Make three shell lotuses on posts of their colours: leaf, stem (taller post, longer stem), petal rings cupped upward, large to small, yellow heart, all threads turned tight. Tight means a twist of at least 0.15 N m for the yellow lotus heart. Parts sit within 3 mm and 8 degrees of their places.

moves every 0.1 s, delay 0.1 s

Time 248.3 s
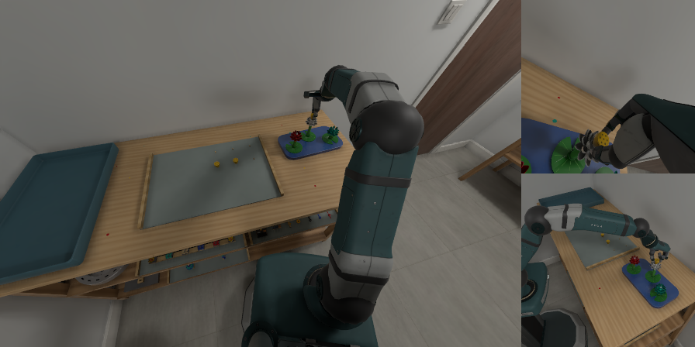C553 R560615422500600500511500599015t515524625i516563626m507545570e551546306

Rt488503500i511498500
Rt487506500i513494500
Rt491508500i509493500
Rt499509500i501491499
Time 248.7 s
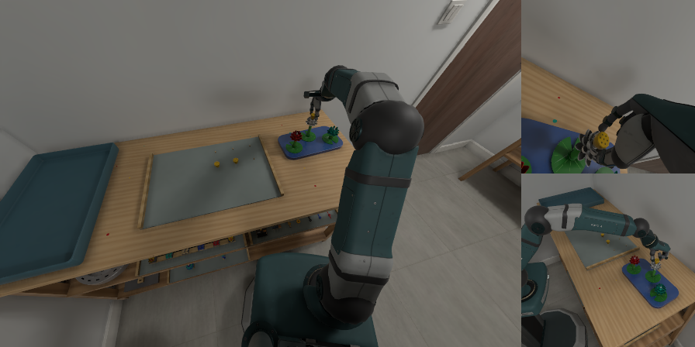C553 R560615422500600500511500599013t504526625i527562626m507545570e551546306

Rt507513499i494488497
Rt511514498i492486496
Rt512507499i494489496
hold
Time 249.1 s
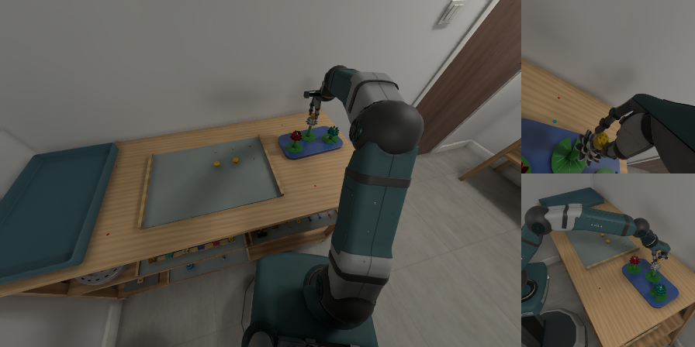C553 R560615422500600500511500599000t504536625i527555626m507545570e551546306

Rt510506498i494490495
Rt511507498
Rt511508497i493489495
Rt512510497
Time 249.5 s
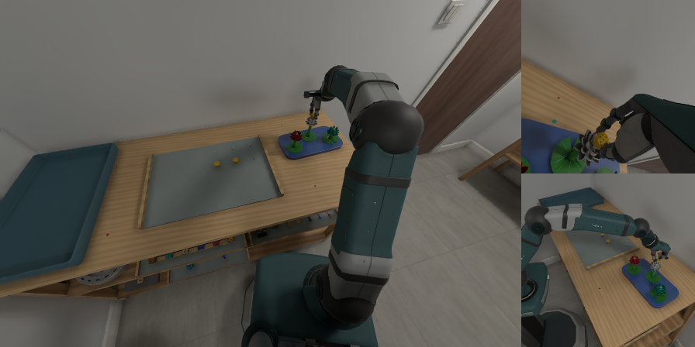C553 R560615422500600500511500599004t506532624i524557626m507545570e551546306

Rt512511496i495488495
Rt511513496
Rt510514496
Rt504498500i498501500
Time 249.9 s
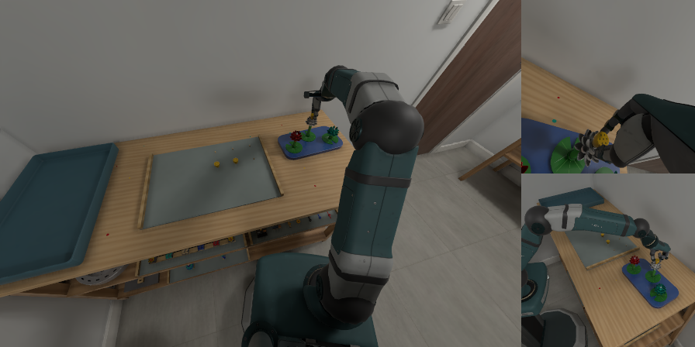C553 R560615422500600500511500599009t512528625i517560626m507545570e551546306

Rt503496500i499504500
Rt502495500i500505500
Rt497497500i504503500
Rt490501500i509499500
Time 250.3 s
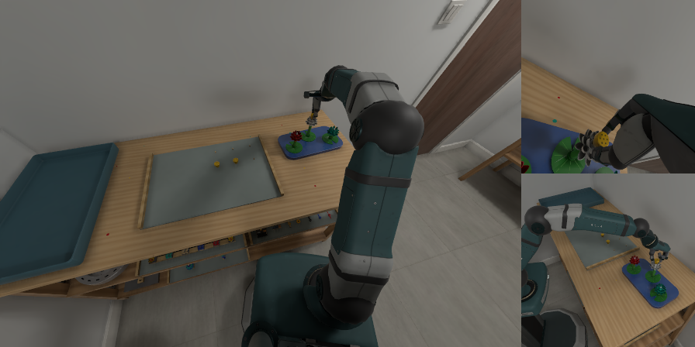C553 R560615422500600500511500599015t515524625i516563626m507545570e551546306

Rt486505500i512495500
Rt488507500i511493500
Rt496509500i505492499
Rt505511499i497489497
